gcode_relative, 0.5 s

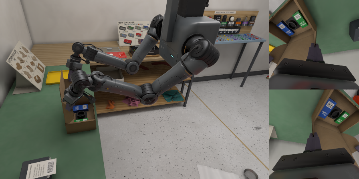R 656 -168 1027, 36 23 -90, -58 82 -2, 2. L 664 117 1027, 35 -26 -90, 63 78 2, 2. Base. Camera 578 874 1632, -27 -78 -56, -95 29 5

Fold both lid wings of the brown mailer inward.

T1 G91 G1 X-23.9 Y14.0 Z-9.0 A2.8 B-7.6 C-18.9 S0.0
T2 G91 G1 X-25.2 Y-11.8 Z-8.5 A-3.5 B-7.2 C18.9 S0.0
